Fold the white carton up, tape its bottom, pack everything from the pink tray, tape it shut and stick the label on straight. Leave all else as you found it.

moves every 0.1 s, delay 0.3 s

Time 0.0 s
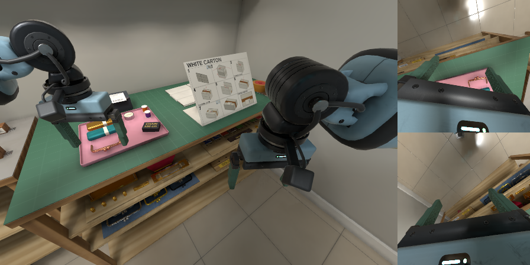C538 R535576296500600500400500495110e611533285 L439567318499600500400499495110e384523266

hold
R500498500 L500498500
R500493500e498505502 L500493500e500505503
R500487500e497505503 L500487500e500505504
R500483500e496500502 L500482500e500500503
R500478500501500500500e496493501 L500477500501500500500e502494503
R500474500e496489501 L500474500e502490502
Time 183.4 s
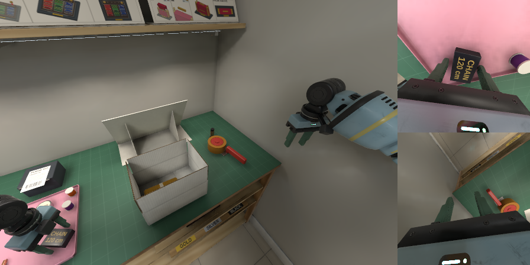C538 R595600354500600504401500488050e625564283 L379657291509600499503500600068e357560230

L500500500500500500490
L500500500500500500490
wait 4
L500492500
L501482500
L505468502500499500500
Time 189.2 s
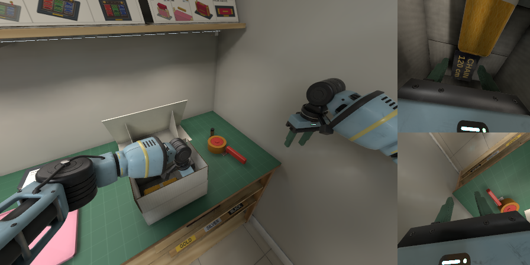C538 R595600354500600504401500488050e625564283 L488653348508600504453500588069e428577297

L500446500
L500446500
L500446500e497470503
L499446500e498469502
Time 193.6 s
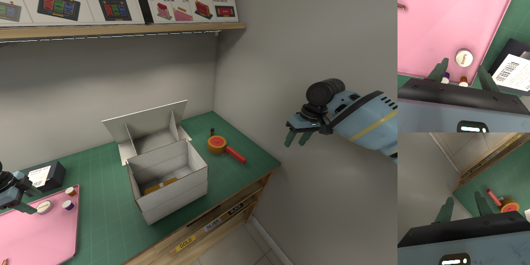C538 R595601354500600503401500488050e624565283 L344645317507600504450500587069e362562247

L500510500
L500505500
hold
hold
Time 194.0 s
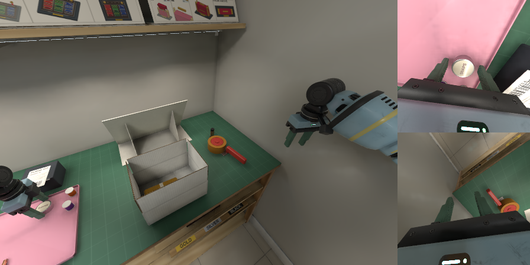C538 R595600354500600504401500488050e625564283 L344656318508600504450500586069e364567250

L500500500500500500460
L500500500500500500460
L500500500500500500460
L500500500500500500460
L500500500500500500490
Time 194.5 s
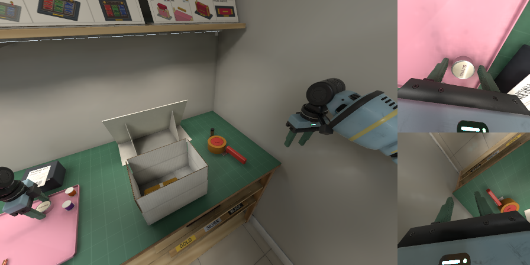C538 R595600354500600504401500488050e624564283 L344657318507600504450500586067e364568251

L500500500500500500490
L500500500500500500490
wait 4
L500492500
L501482500
L505469501
L512461502
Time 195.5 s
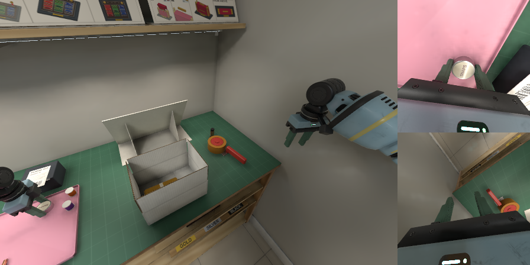C538 R595600354500600504401500488050e624564283 L344657317508600504450500586050e364568251

L525462505
L537467508
L543470509500501500500
L543471509e499489502
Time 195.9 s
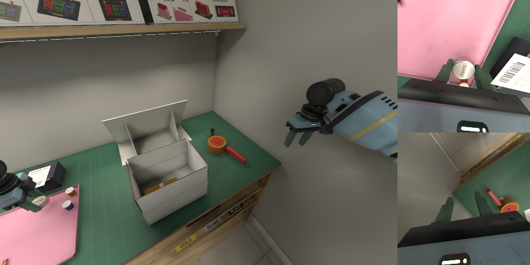C538 R595600354500600504401500488050e625564283 L346645318507600505449500586050e362562246

L543471509499501499500
L544471509
L544471509
L544472509500501499500
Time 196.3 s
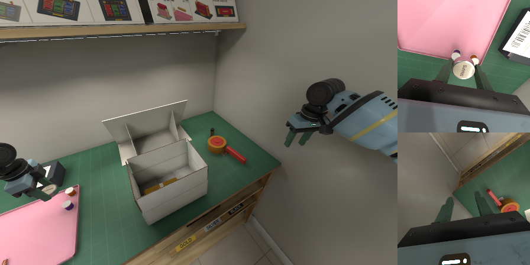C538 R595600354500600503401500488050e625565283 L362633321507600505450499587050e360557244

L543472509
L543471509
L544472509500501500500e509490520
L545473509
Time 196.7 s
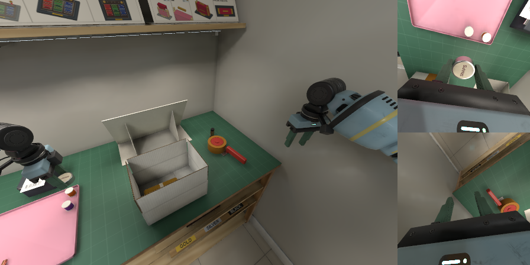C538 R595600354500600504401500488050e625564283 L383618325508600504451500587050e362555249

L547477510
L549484510
L550490510
L551495510e522496530
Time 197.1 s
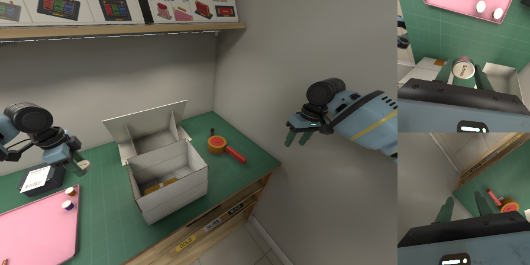C538 R595600354500600504401500488050e625564283 L403606330507600505452499588050e366551258

L552498511500501499500e525496531
L552499511e528498531
L551501510e530499530
L551500511500500500500
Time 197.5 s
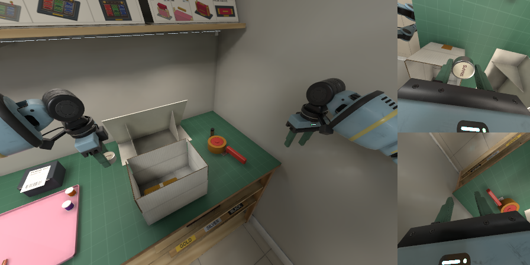C538 R595600354500600504401500488050e625564283 L425601334507600504452500588050e374550271

L552500511
L552500510
L552500510
L552500510e542497521
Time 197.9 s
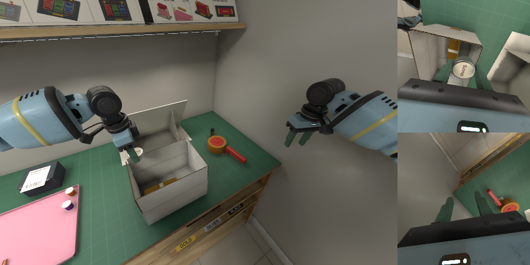C538 R595600354500600504401500488050e625564283 L448601339507600504452500588050e388549284

L551501510500501499500e544497519
L549504510e543501516
L538521508500500500500e535510511
L524536505
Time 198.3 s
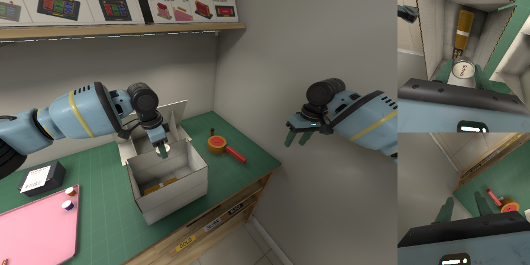C538 R595600354500600504401500488050e625564283 L471601344507600504452500588050e406549295

L511546503
L503551501
L499553500
L499552500e504525498
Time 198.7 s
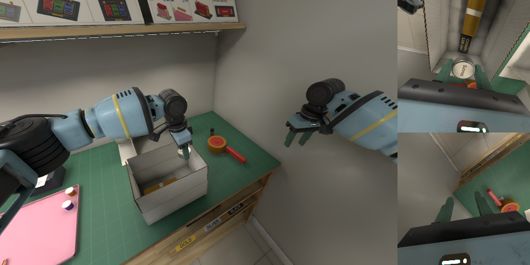C538 R595601354500600504401500488050e624564283 L487609348507600504453500588050e421553300

L500553500e507524497
L500550500e509525496
L500537500e507519496
L500524500
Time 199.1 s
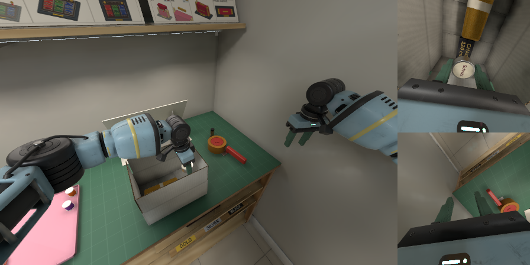C538 R595600354500600504401500488050e625564283 L488632348508600504453500588050e424565300

L500512500
L500507500
hold
hold
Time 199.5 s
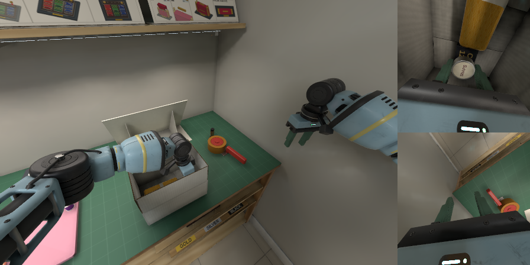C538 R595600354500600504401500488050e625564283 L488649348508600504453500588050e427574298

hold
L499501500500500500520
hold
hold
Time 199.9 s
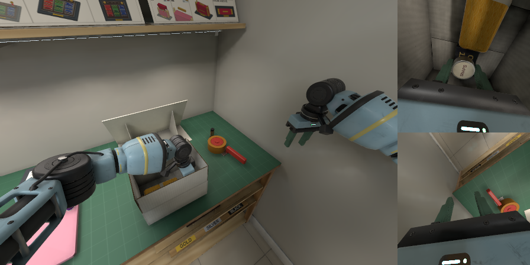C538 R595600354500600504401500488050e625564283 L489651348508600504453500588050e428575298

hold
L500495500
L500488500
L500475500
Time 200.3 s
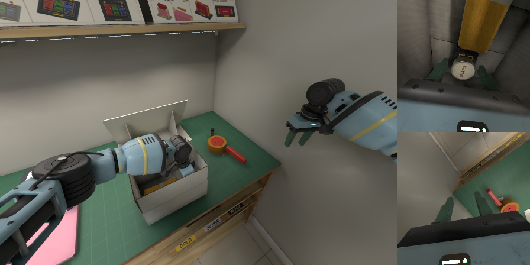C538 R595600354500600504401500488050e625564283 L488651348508600504453500588070e428575298

L500460500
L500450500e491472505
L500446499e493470504
L501445499e495471503
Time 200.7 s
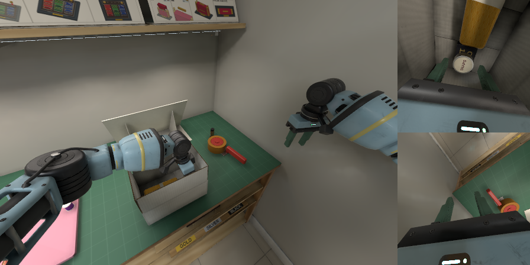C538 R595600354500600504401500488050e625564283 L488643348508600504453500588070e426572298

L500445500e496471502
L495448499499499500500e494474501
L488449499499496500500e489474498
L476462498500491500495
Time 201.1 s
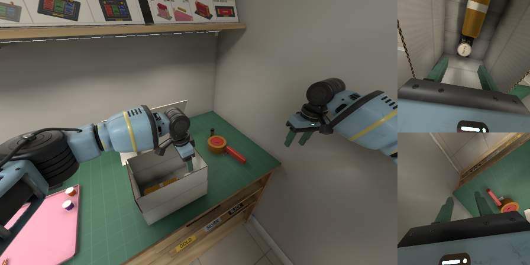C538 R595600354500600504401500488050e624564283 L488619348508600505453499588070e422559300

L460481496500485500500
L450497495500482500493
L448501496500481500500
L449502495500481500496e461499481
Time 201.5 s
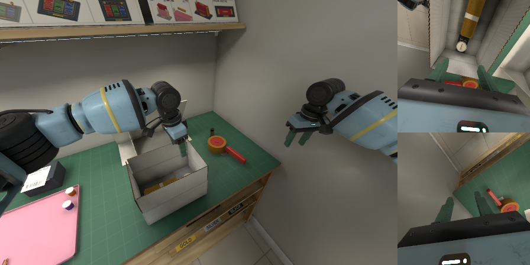C538 R595601354500600504401500488050e624564283 L480600347507600506444499583065e416549299

L449502495500481500500e462498479
L448502495500481500497e465500477
L448501495500481500500e467500475
L448501495500481500496e470500475
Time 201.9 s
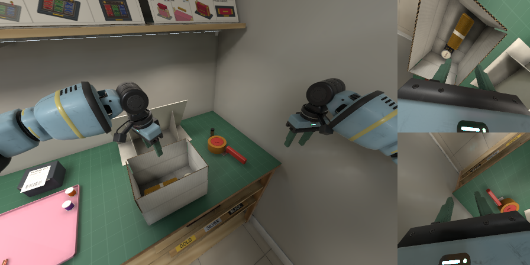C538 R595600354500600504401500488050e625564283 L460600345506600508425499566057e398548291

L448503495500481500500e472502475
L448502495500481500496e475501474
L448503495500481500500e477501474
L448507495500481500500e479503474
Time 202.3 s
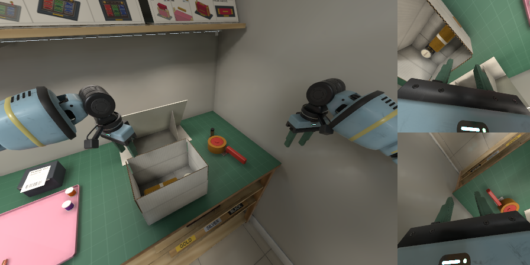C538 R595600354500600503401500488050e625564283 L434601342503599510407499538050e383548280

L449514494500481500500e482506476
L450519495501482500500e484506477
L452527495500483501500
L454532495500483501497
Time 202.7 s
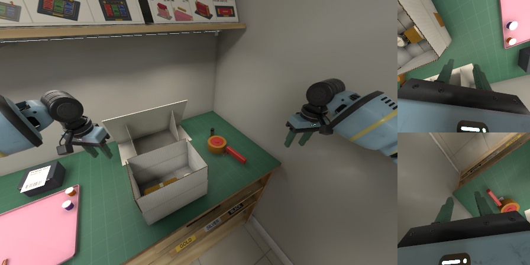C538 R595601354500600503401500488050e625565283 L411604340501599511400500509046e373550269

L456533496501483500497
L457535495500484500500
L456534495500484500500
L457533495501484500500
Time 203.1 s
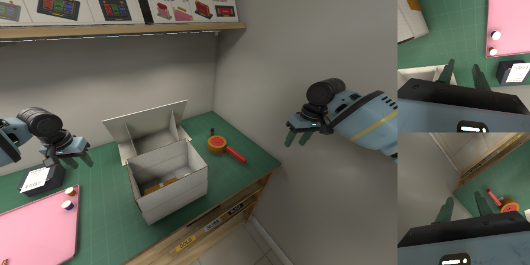C538 R595600354500600504401500488050e625564283 L391616337497599511402499482043e367553260

L459533495501485500500
L466527496500488500500e500505499
L477518498500491500500
L487509500501495501500
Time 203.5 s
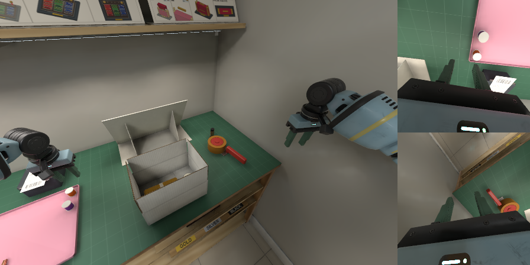C538 R595600354500600504401500488050e625564283 L371631335495599511409500459043e365558255

hold
hold
L500500500500500500500
hold
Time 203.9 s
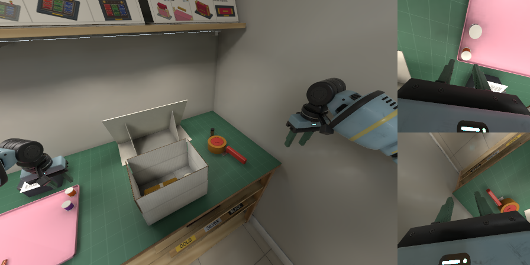C538 R595600354500600504401500488050e625564283 L362638334494599510414500449043e365560255

L500503500
L500508500
L499517500500501500500
L497527499500502500500
L497529499
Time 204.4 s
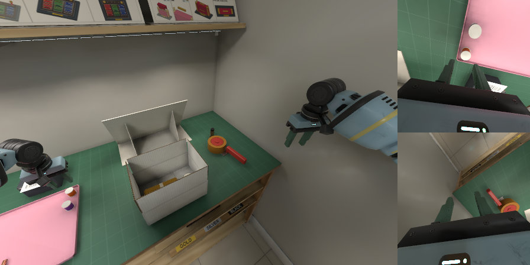C538 R595600354500600504401500488050e625564283 L362638334494599511414500449043e365561255

L499523500500501500500
L500516500
L500510500
L499505499
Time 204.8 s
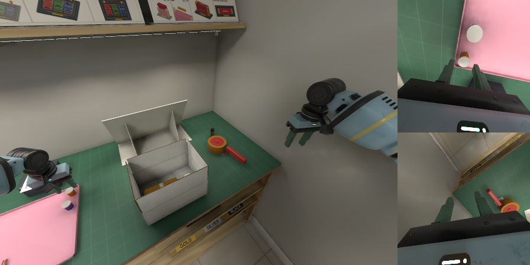C538 R595600354500600504401500488050e625564283 L361647334494599510413500450043e366565257

L497502499
L495500498
L493500496
L493500496
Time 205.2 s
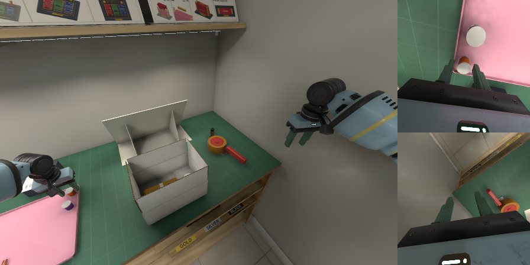C538 R595600354500600504401500488050e625564283 L361653334494599511413500451043e368567258

L495500497
L497502498
L499505499
L500507500
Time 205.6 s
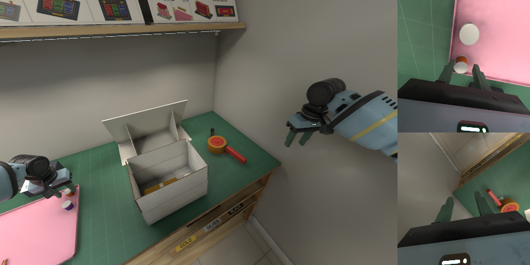C538 R595600354500600504401500488050e625564283 L359654332494599511413500451043e367567257

L500507500
L500505500
L500502500
hold
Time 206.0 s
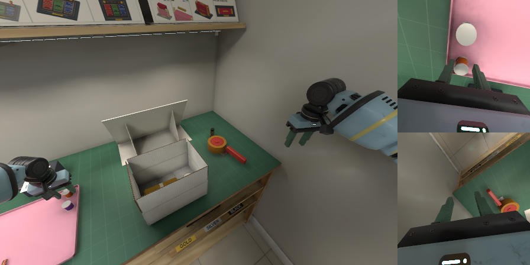C538 R595600354500600504401500488050e625564283 L358655332494599511413500451043e367568257

L500500500500500500460
L500500500500500500460
L500500500500500500466
hold
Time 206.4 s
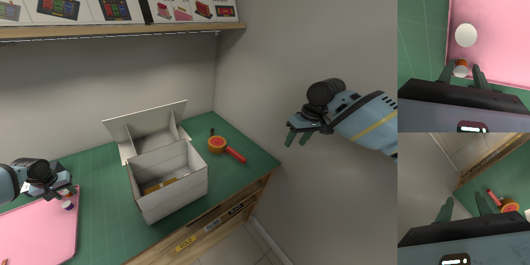C538 R595600354500600504401500488050e625564283 L358657332494599511413500451043e368569257

hold
hold
L500493500
L501483500
L504469501e494484494
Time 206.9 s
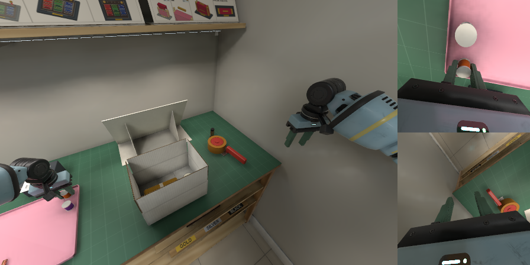C538 R595600354500600504401500488050e625564283 L358657332494599511413500451029e367569257

L509459501e493480493
L521458503
L533463505
L538464506
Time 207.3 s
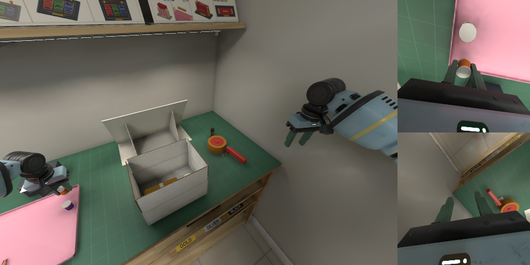C538 R595600354500600504401500488050e625565283 L359647332494599511413500451029e366565255

L538464506499501500500
L538465506
L539465506500501499500
L539465506e506488513
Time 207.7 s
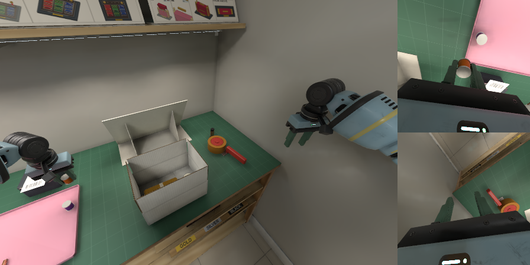C538 R595601354500600503401500488050e624564283 L373630334493599511413500451029e364559254

L539465506e508486516
L540466506
L542470506499501500500
L545476507
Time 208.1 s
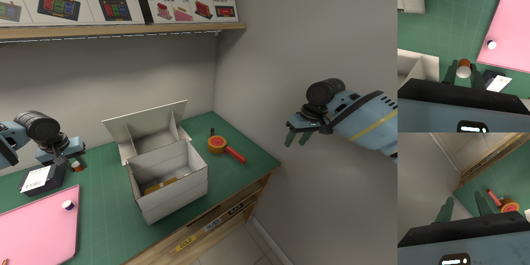C538 R595600354500600504401500488050e625564283 L390614337494599511413500452029e366554259

L548484508
L550491508e521494527
L552497508e524495527
L552499508500501499500e526498527
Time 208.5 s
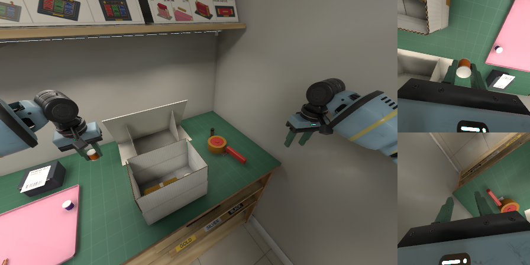C538 R595600354500600504401500488050e624564283 L409602340494599511412500452029e372550267

L552499508
L552501508
L552501508
L548509508
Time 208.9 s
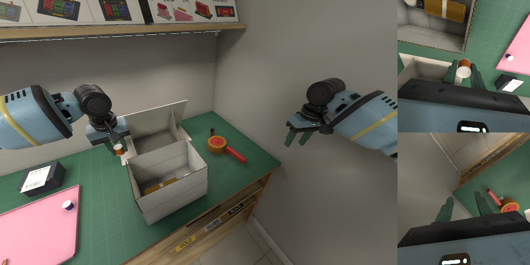C538 R595600354500600504401500488050e625564283 L432600344494599511412500453029e382548279

L542519506e531506518
L525534504
L509546502
L501553500
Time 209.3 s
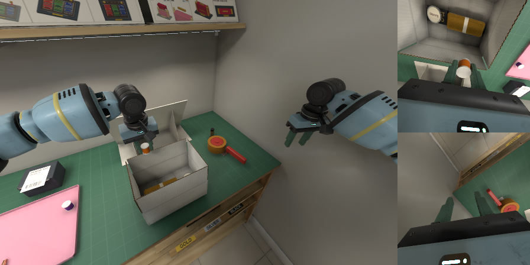C538 R595600354500600504401500488050e624564283 L454603347494599511412500453029e397549291

L499552500
L499552500e505523499
L500553500e507523500
L500552500e509525499
